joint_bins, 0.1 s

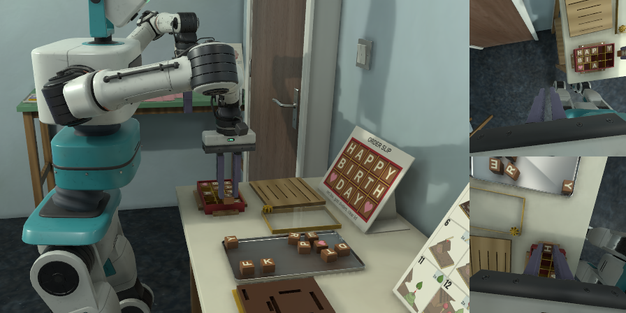R joints 107 20 -113 111 -81 69 -15, 378 -56 67, 0 -1 -100, -98 -19 0, 26. L joints 146 70 -118 141 -59 93 76, 260 260 218, 0 0 -100, 16 -99 0, 14. Torso joints 380. Base. Camera 335 -1200 562, 5 94 -33, 100 -5 2

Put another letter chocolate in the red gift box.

127 122 129 126 128 128 132 47 128 128 128 128 128 128 128 27 128 128 128 128
